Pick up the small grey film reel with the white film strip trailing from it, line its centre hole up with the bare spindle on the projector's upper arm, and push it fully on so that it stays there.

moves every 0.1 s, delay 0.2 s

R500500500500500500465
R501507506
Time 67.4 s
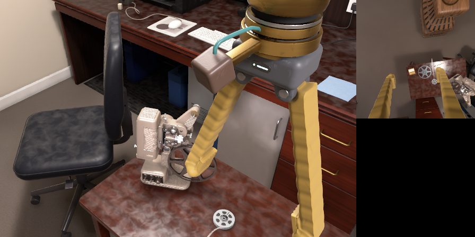C539 R524588322500600500424500565140

R502517515
R504527524500499500500
R505534529500498500500
R504539532501496500500
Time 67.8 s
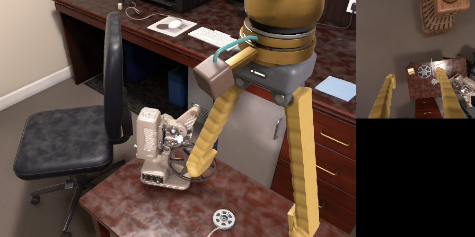C539 R525595328500600500424500565140

R505540533501495499500
R505540533501495499500
R505539533501495500500
R505540533501495500500
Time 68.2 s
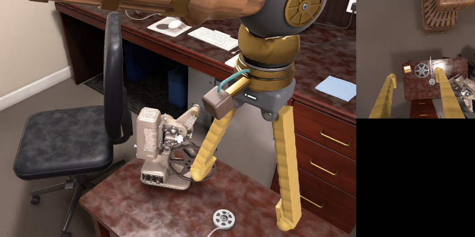C539 R527613343500600499420500560127

R505540532501495499500
R505540532501495499500
R505540532501495500500
R505541532501495500500
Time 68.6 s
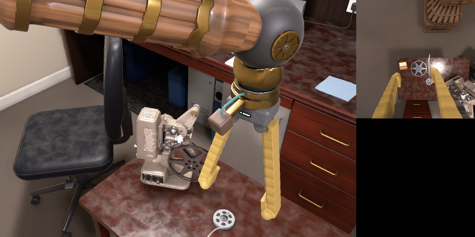C539 R529630357500600499415500553105

R505541531501495499500
R505541532501495499500
R505541532501495500500
R505541531501495500500
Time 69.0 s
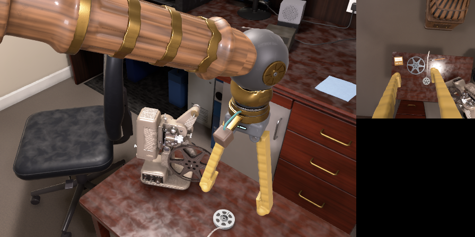C539 R532649371500600499411500546105

R504541531501495499500
R504541530501495499500
R505542530501495500500
R505542530501495500500
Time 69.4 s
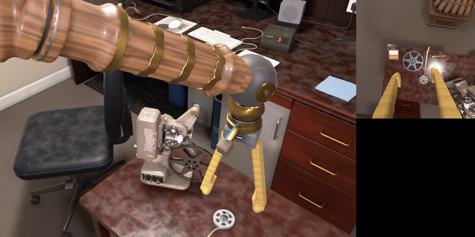C539 R534667385500600499408500539105

R505542530501495499500
R504542530501495499500
R505543530501495499500
R505543529501495500500
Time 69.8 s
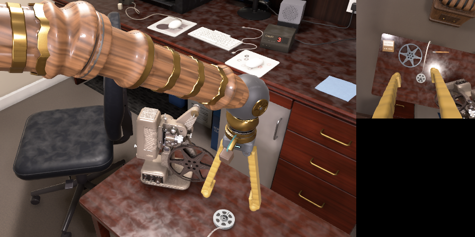C539 R536686398500600499405500532105

R504543529501495500500
R504543528501496499500
R504543527501497499500
R504544527501498499500
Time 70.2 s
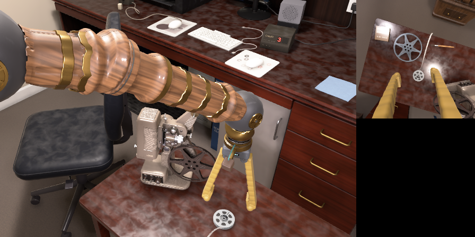C539 R538705411499600499403500526105

R504545526
R504540522
R502534517
R502522512
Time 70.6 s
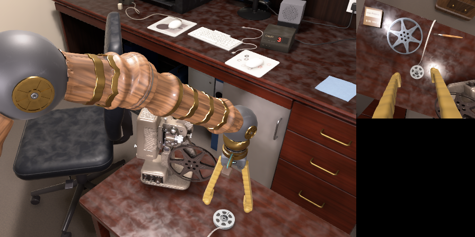C539 R540724422500600499403500524105

hold
R500500500501499500500
hold
R500500500
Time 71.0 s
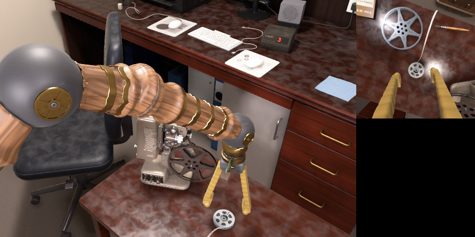C539 R540730425500600499403500523105

R500499500500500500485
R499508500
R498522500
R498531500501500500500
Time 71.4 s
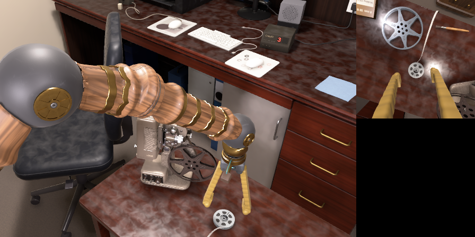C539 R540731425500600500403500523105

R499532500
R500526500
R500521500
R500514500
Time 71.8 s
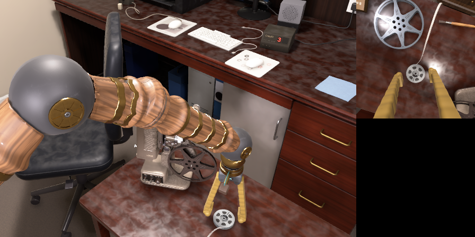C539 R539744425499600500403499523090

R500508500
R500504500
hold
hold
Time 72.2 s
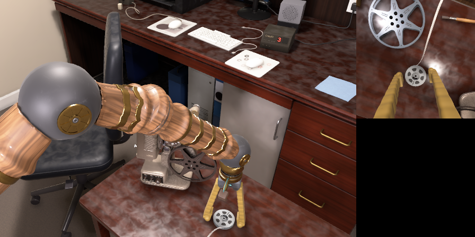C539 R539748425500600500403500523090

R500501500500500500490
R500501500500500500490
R500501500500500500490
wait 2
R500501500500500500490
R500502500500500500460
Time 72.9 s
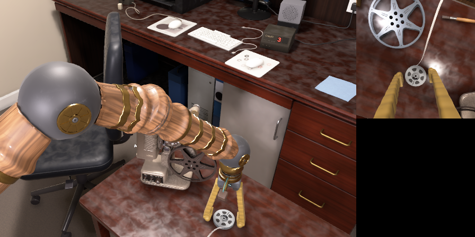C539 R539748425500600500403500523085

R500502500500500500490
R500502500500500500490
R499502500500500500490
R500502500500500500460
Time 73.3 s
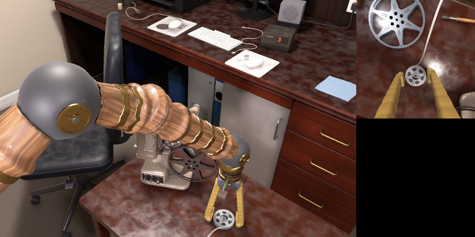C539 R540748425500600500403500523077

R500502500500500500490
R500502500500500500490
R499502500500500500490
R499500500
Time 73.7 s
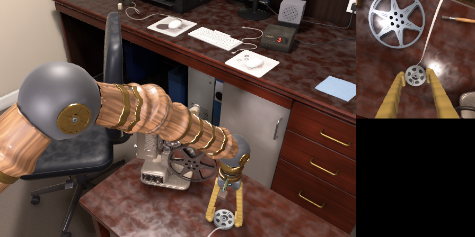C539 R540748425500600500403500523072

R497489500501500500500
R495475501502500499500
R490464503507500498500
R485463504513500498500
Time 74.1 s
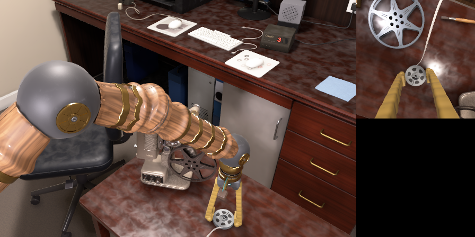C539 R539747425500600501403500523072

R483465505516500497500
R483470506517500497500
R483473506517500497500
R483475506517500497500
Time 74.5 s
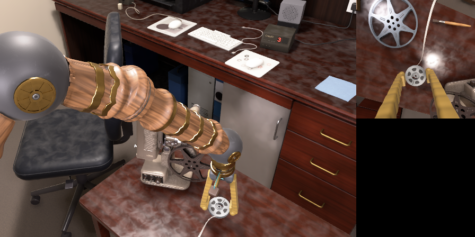C539 R532730427506598520403501523071

R484477505515500498500
R485479505514499498500
R485480505513499498500
R486481505513500498500
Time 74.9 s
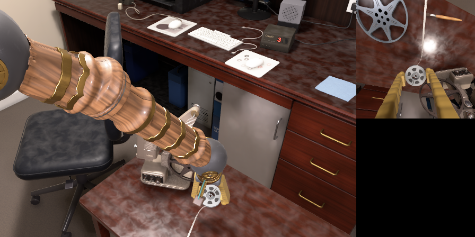C539 R525720429510590542403500524071

R486481506513500498500
R486480506513500497500
R485479507514499497500
R485478508515499497500
